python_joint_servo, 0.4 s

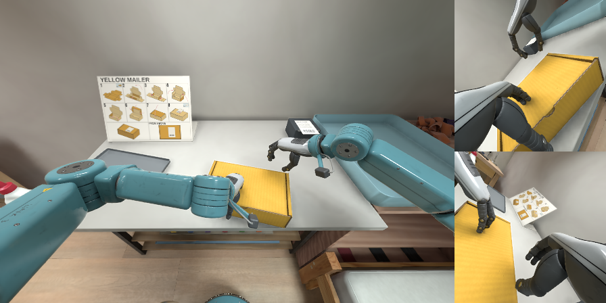R joints 52 54 -46 115 64 -57 8, 501 -179 1043, 16 14 -98, 73 65 21, 42, tips 15 18 124, 22 75 126, 4 75 126. L joints 73 18 -88 123 31 -92 81, 389 -22 993, 4 -1 -100, -94 33 -5, 93, tips 15 7 125, 21 -100 125, 4 -102 125. Torso joints 366. Base. Head 0 42. Camera 132 0 1429, 74 0 -67, 0 -100 0
right.servo_j([0.903, 0.939, -0.806, 2.001, 1.125, -0.989, 0.136])
right.gripper.move(0.042)
right.move_thumb(0.015, 0.018, 0.124)
right.move_index(0.022, 0.075, 0.126)
right.move_middle(0.004, 0.075, 0.126)
left.servo_j([1.281, 0.311, -1.536, 2.148, 0.538, -1.602, 1.411])
left.gripper.move(0.093)
left.move_thumb(0.015, 0.007, 0.125)
left.move_index(0.021, -0.100, 0.125)
left.move_middle(0.004, -0.102, 0.125)
torso.move(0.366)
base.move(0.000, 0.000, 0.000)
head.move(-0.001, 0.734)

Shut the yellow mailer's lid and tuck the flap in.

right.servo_j([0.876, 1.052, -0.754, 1.968, 1.272, -0.943, 0.007])
right.gripper.move(0.041)
right.move_index(0.021, 0.074, 0.126)
left.servo_j([1.285, 0.322, -1.519, 2.078, 0.563, -1.541, 1.359])
left.gripper.move(0.092)
left.move_thumb(0.015, 0.006, 0.125)
left.move_index(0.021, -0.101, 0.125)
left.move_middle(0.004, -0.099, 0.126)
head.move(0.001, 0.735)
